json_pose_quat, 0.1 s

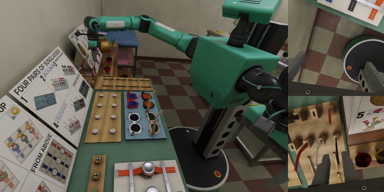R 692 -418 135, 0 0 -100, -18 -98 0, 22. L 367 446 223, 0 0 -100, 0 -100 0, 110. Base. Camera 710 563 524, -31 -77 -57, -95 30 11
{"right": {"position": [0.692, -0.418, 0.135], "rotation": [0.002, 0.996, -0.091, 0.000], "gripper": 0.022}, "left": {"position": [0.367, 0.446, 0.223], "rotation": [0.001, 1.000, 0.000, -0.001], "gripper": 0.110}, "base": [0.000, 0.000, 0.000]}

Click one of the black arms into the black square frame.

{"right": {"position": [0.692, -0.419, 0.112], "rotation": [0.002, 0.996, -0.090, 0.001]}}
